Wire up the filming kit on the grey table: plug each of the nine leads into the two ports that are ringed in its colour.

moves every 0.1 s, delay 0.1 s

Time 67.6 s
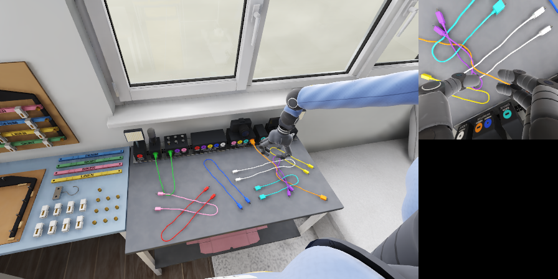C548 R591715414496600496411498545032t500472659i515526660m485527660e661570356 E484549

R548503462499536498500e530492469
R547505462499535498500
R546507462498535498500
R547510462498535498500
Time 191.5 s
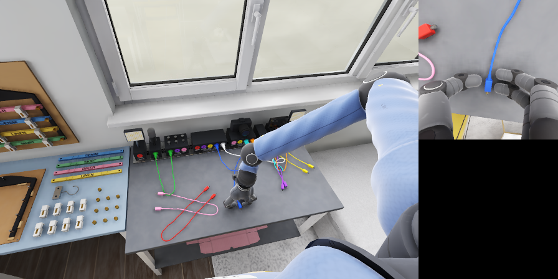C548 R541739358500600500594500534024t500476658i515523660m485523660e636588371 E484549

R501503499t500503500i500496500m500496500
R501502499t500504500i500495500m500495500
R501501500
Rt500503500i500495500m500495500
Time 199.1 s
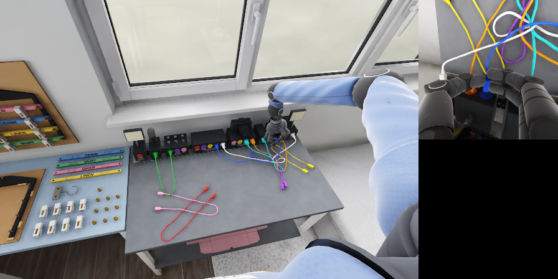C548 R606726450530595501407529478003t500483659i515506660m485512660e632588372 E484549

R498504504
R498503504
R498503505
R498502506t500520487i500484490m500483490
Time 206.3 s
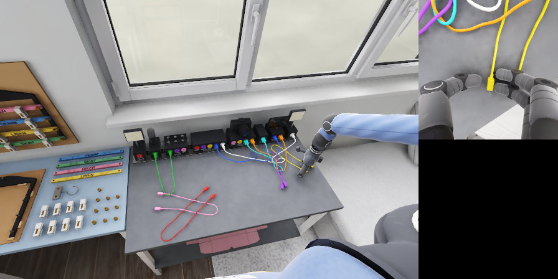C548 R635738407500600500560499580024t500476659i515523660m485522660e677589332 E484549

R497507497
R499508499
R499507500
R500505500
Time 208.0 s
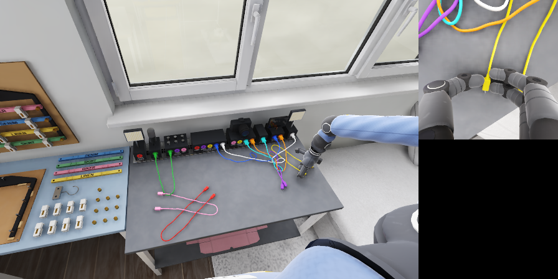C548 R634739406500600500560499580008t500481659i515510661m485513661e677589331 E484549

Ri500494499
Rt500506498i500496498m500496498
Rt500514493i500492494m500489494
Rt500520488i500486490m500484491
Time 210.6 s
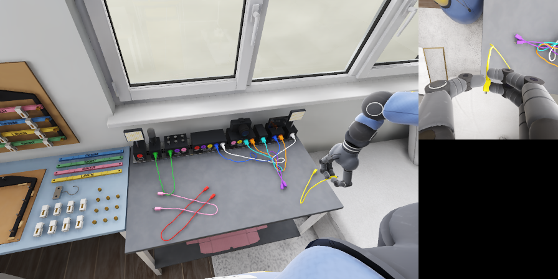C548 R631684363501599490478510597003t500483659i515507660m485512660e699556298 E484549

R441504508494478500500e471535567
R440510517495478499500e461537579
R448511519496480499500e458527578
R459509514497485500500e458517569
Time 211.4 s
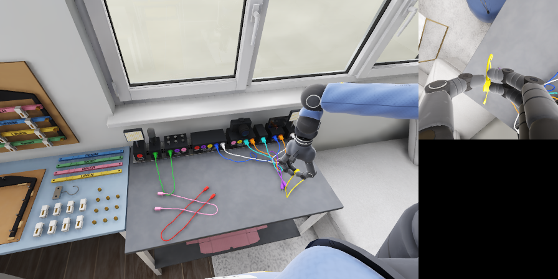C548 R593686370511598484430519569004t500483659i515507660m485512660e682568332 E484549

R456523537497479498500e422494584
R463525541498479498500e420490577
R469526542499479498500e420491568
R471528543499479498500e421496560
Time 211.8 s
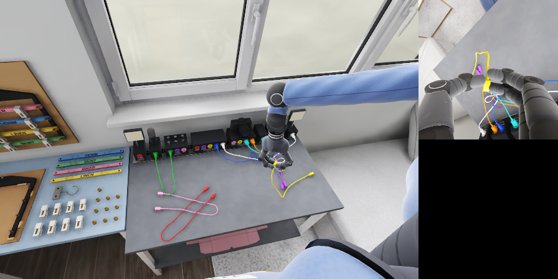C548 R577695386519597485414524544004t500483659i515507660m485512660e661567356 E484549

R471528545499478498500e420500554
R472529545499478498500e419507548
R470530547499477498500e418509543
R471530545500478498500e419505538
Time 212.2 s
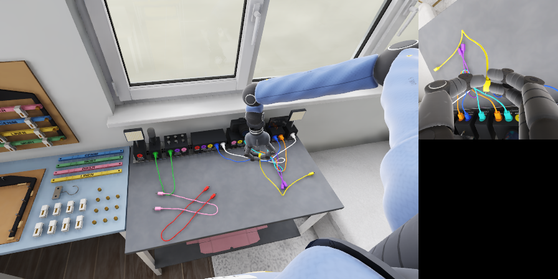C548 R567704402526596489406528518004t500483659i515507660m485512660e637569374 E484549

R474531545500478498500e416503535
R477531545501479498500e421506529
R483530540501483498500e432509521
R489527533501488499500e441511516
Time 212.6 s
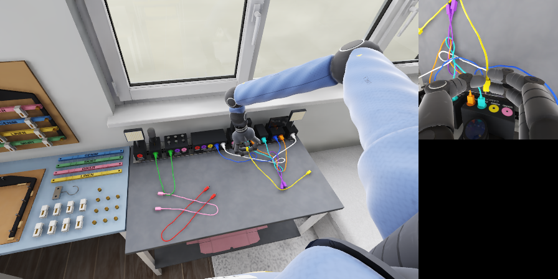C548 R555717424532595498406532485004t500483659i515507660m485512660e615573384 E484549

R494522526501494500500
R496517518
R499510509
hold
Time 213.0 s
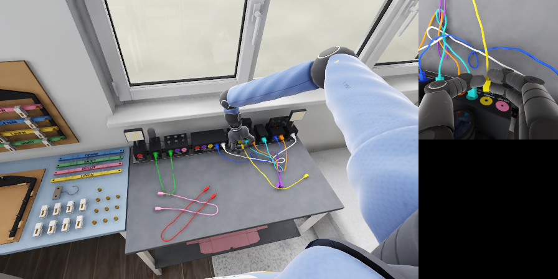C548 R553725434533594501408533478004t500483659i515507660m485512660e603578386 E484549

hold
hold
hold
hold
hold
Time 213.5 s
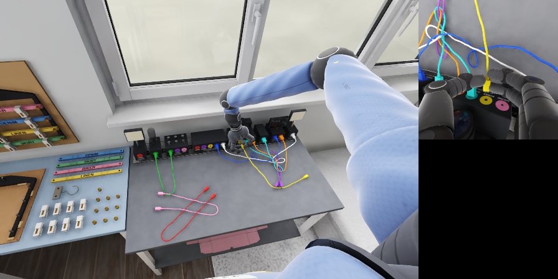C548 R553725434533594501408533479004t500483659i515507660m485512660e603579386 E484549

R501501499
hold
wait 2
R499503504500499500500
R498504508499498500500
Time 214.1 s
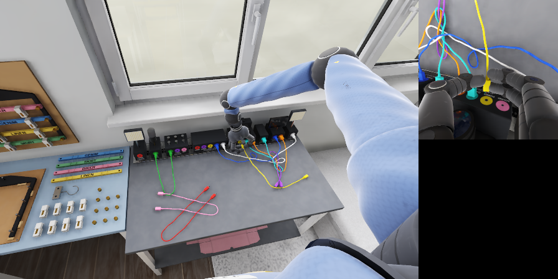C548 R553725434533594501408533479004t500483659i515507660m485512660e604579386 E484549

R498505509
R499505509499499500500
R499505507500499500500
R499504506
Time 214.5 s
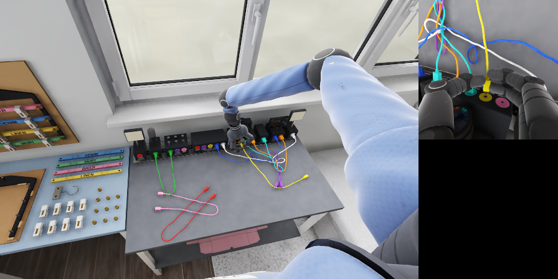C548 R552726437533594501409533476004t500483659i515507660m485512660e600580387 E484549

R499503505
R499503505
R499503504
R499502504
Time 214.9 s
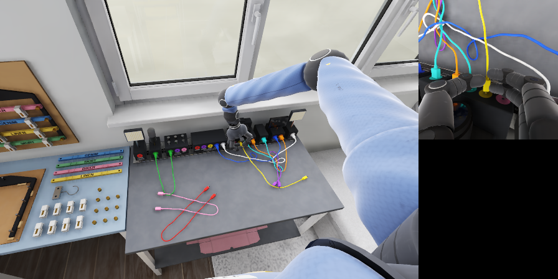C548 R552727439534594501409533476004t500483659i515507660m485512660e598581387 E484549

R499501505
R499501505
R499500505
hold
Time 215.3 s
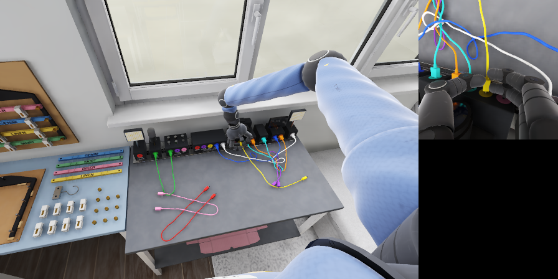C548 R552727440534594501409533476004t500483659i515507660m485512661e598581388 E484549

hold
R498501507
R497501510
R497501512
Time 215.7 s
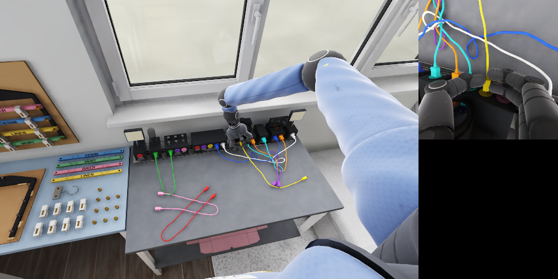C548 R552727441534594501409533476004t500483659i515507660m485512661e597581388 E484549

R497501512
R497500510498500500500
R497500510497501500500
R498501507499501500500
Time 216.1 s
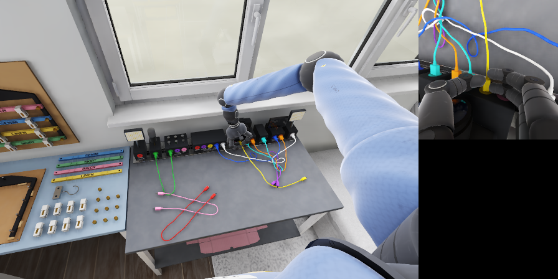C548 R551727443534594501409533475004t500483659i515507660m485512661e595582389 E484549

R499501504502501500500
R499501503502501500500
hold
hold
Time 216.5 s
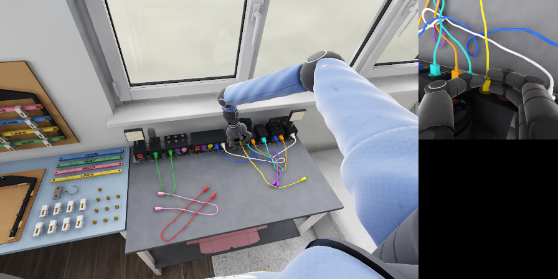C548 R551727442534594502409533475004t500483659i515507660m485511661e597582388 E484549

R499501502
R500501499
hold
R500501499
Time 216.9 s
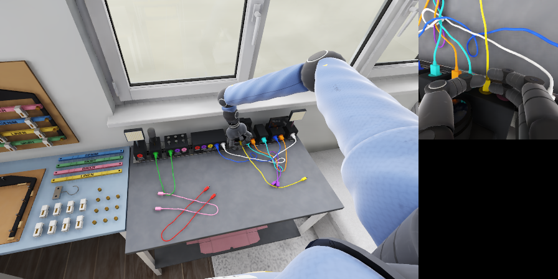C548 R551727441534594502409533476004t500483659i515507660m485511661e597582387 E484549

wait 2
R500501501t500519488i500486491m500485491
R499501502t500509494i500498496m500495495
Rt500497498i500511499m500507498
R499501501t500493500i500515500m500511499e474492506
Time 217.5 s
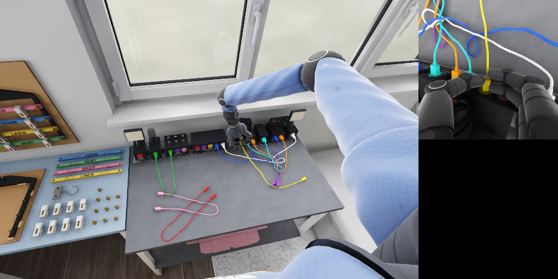C548 R551727441534594502409533476004t500483659i515507660m485512661e597582387 E484549

R499501500t500492500i500516501m500511500e472492507
R499500498i500508501m500510501
R502494491t500498500
R505487482m500504500
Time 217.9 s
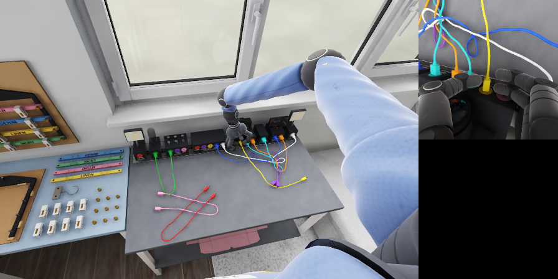C548 R551727441534594502409533475023t500477658i515522660m485522660e597581388 E484549

R508481473500503501500i500499500m500499500
R510480468499507502500m500497500
R520482466499513504500
R531486466500519505500m500498500e526484494
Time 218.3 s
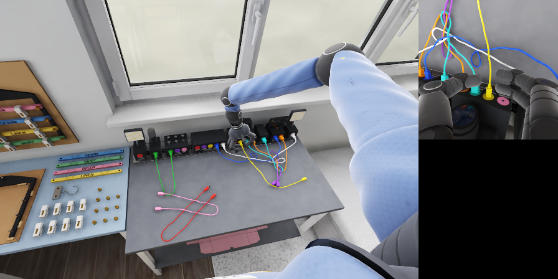C548 R554719431533595501408532480026t500475658i515523660m485525660e608575386 E484549

R543492470500522506500
R552496474500524506500
R556501477500524507500
R556502478501525507500
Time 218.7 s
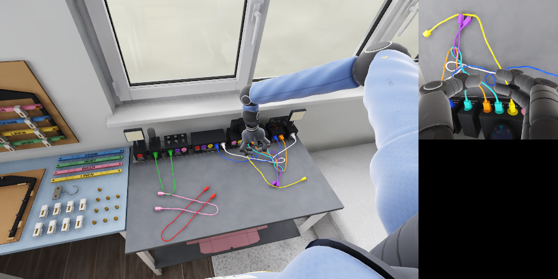C548 R566714420526596495404526503025t500475658i515522660m485523660e631572377 E484549

R556504478502525506500e542492474
R554506479503524505500e539490473
R553509478503523505500
R553511478504523505500
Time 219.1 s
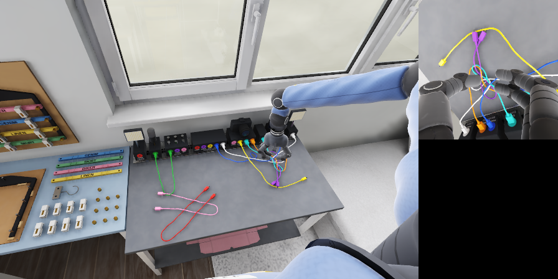C548 R592715410514599491411516542025t500475658i515522660m485523660e655571361 E484549

R553514478504524505500
R553515479505524505500
R551515480505523504500e531491465
R547514481505521503500e527489467
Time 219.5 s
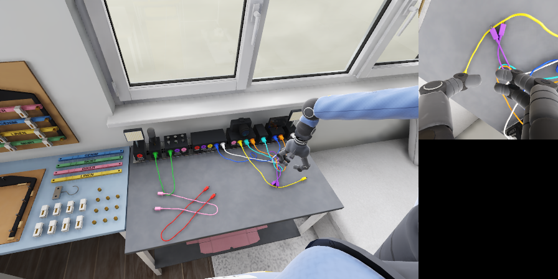C548 R614719401505600494429508570025t500475658i515522660m485523660e673572342 E484549

R539513484504518502500
R531511487503514502500
R517507493502508501500
R507504497
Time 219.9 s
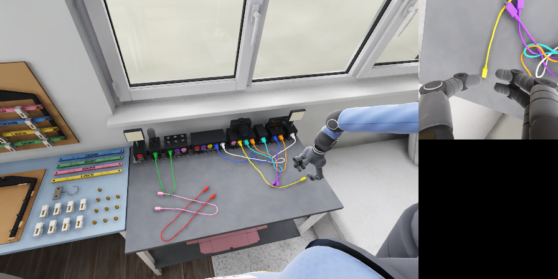C548 R630724395501600499449501586025t500475658i515522660m485523660e683571330 E484549

R500503500
hold
hold
hold
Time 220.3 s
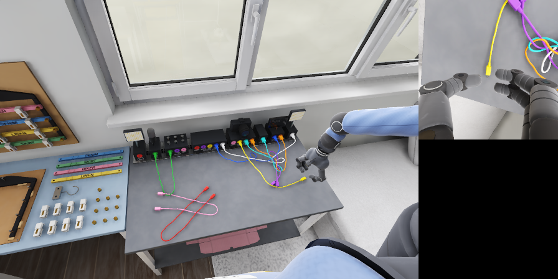C548 R632724394501600500451500587025t500475658i515522660m485523660e684570328 E484549

R499503500
R498504500
hold
hold
hold
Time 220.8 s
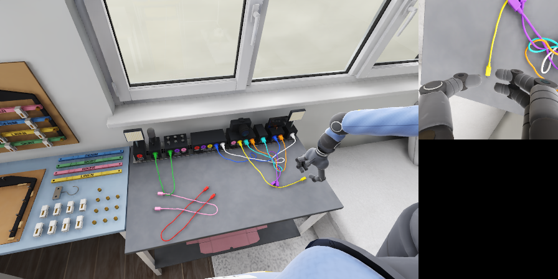C548 R632724394501600500451500587025t500475658i515522660m485523660e684570328 E484549

R498513499500501501500
R497523499
R496529499
R497528500499501500500
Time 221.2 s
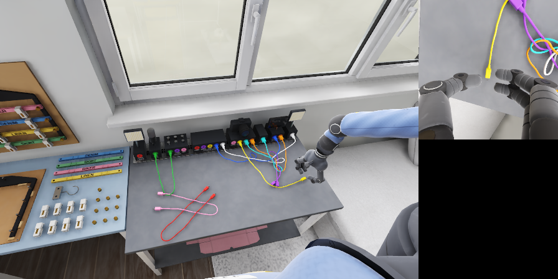C548 R632727394500600500452500588025t500475658i515522660m485523660e682572330 E484549

R498524500
R499518500e494499509
R500511501e497494506
R498507503
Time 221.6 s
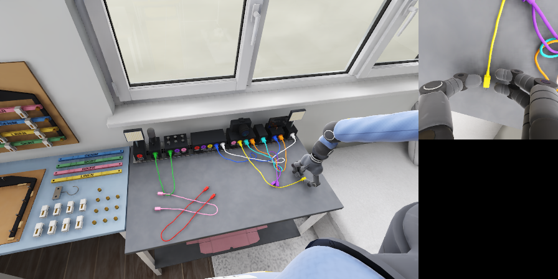C548 R630736394500600500452500588025t500475658i515522660m485523660e679577333 E484549

R498508502
R499510501
R500508500
hold
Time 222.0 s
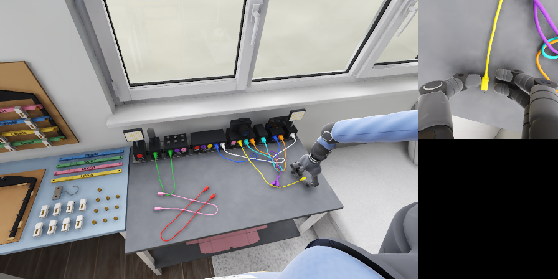C548 R630739395500600500452500588025t500475658i515522660m485523660e678578335 E484549

Ri500501501
Rt500501500
Rt500504500i500497501m500497501
R500503500t500505501i500496501m500496501
R501502499t500504500i500496500m500495500
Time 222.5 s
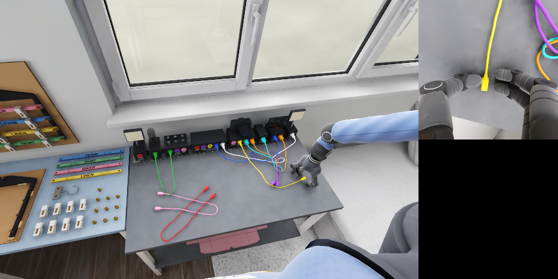C548 R630739395500600500452500588023t500477658i515521660m485522660e678578335 E484549

Rt500504500i500495500m500495500
Rt500503500i500495500m500495500
Rt500503500i500495500m500495500
Rt500504500i500495500m500495500
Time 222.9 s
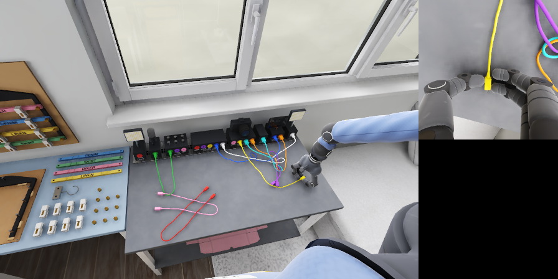C548 R630739395500600500452500588012t500482659i515516660m485516660e678578335 E484549

Rt500499500i500495500m500501500
Rt500500499i500499500m500499499
Rt500507496i500495497m500493497
Rt500515491i500490493m500487493
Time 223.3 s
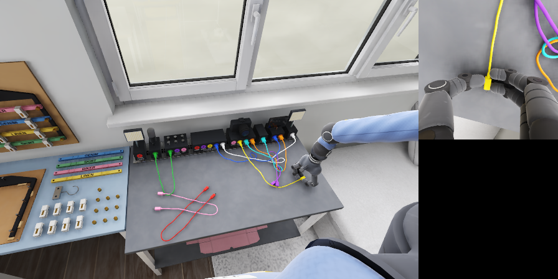C548 R630739395500600500452500588009t500482659i515512661m485515661e678577335 E484549

Rt500519488i500485491m500483491
hold
Rt500518488
R499501500t500519488
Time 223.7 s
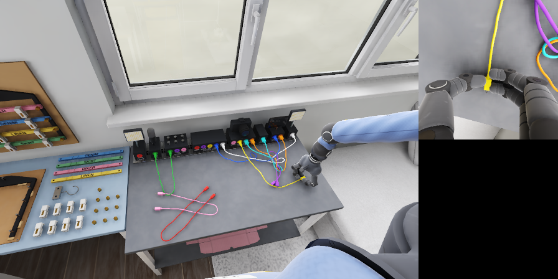C548 R630739395500600500452500588005t500484658i515510659m485513660e678578335 E484549

R499491500
R500479500m500483491
R500465500499496500500
R499456500498492500500
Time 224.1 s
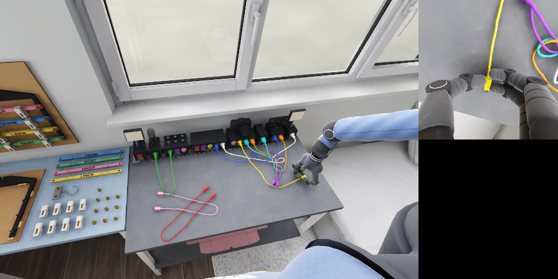C548 R630734394500600500452500588005t500485658i515510659m485513660e680575333 E484549

R494450502497489500500e508472494
R488451502496487499500
R472459505495485499500
R458470507495485498500
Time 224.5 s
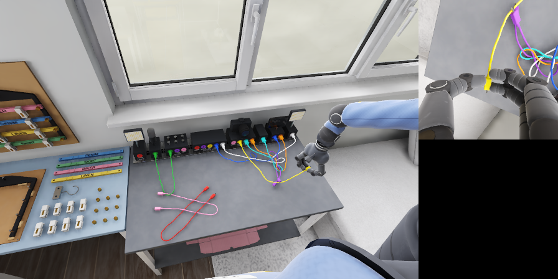C548 R628713395501600498440502580004t500485658i515510659m485513660e684567328 E484549

R447485509495485498500
R442494510496485498500e460496553
R441499508496485498500
R441499508496485498500
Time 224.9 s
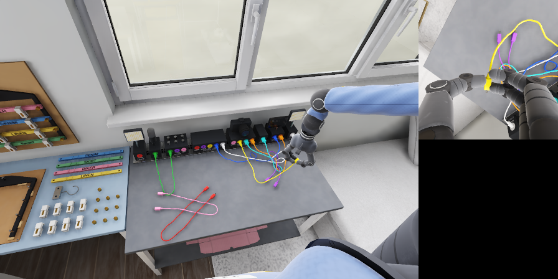C548 R611704398505600494426507567004t500485658i515510659m485513660e677566339 E484549

R442499508496485498500
R441499508497485498500e439499557
R441501508497486498500e432498558
R441504508497485498500e428499556
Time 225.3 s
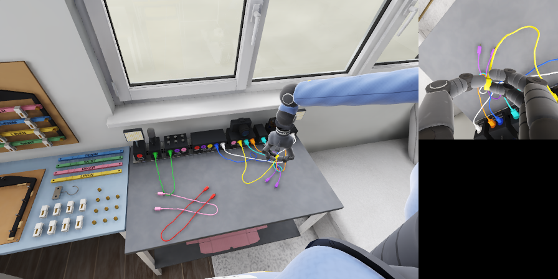C548 R584703401511599491412513546004t500485658i515510659m485513660e661567356 E484549

R442507509497485498500e424501553
R443509508498485497500
R443512508498486497500
R443514508498486497500
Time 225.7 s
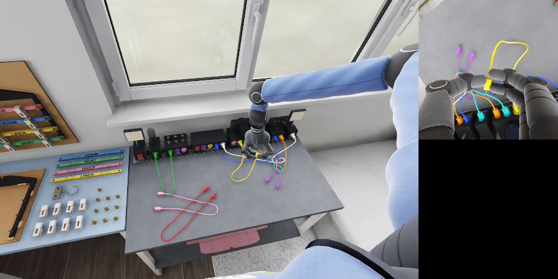C548 R560704404517598491405518526004t500485658i515510659m485513660e640569372 E484549

R442514508499485498500e408506539
R443514507499485497500e404504535
R445514507499485497500e402505530
R443515509499485497500e399508525
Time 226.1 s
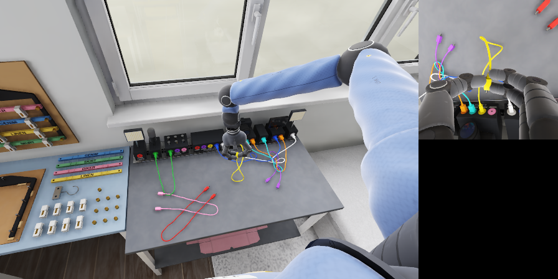C548 R537710408523597493403523505004t500485658i515510659m485513660e615573383 E484549

R447518515500485497500e400509519
R452522519500485497500e399508514
R467525525500488498500e405501510
R479524529501492499500e419500505
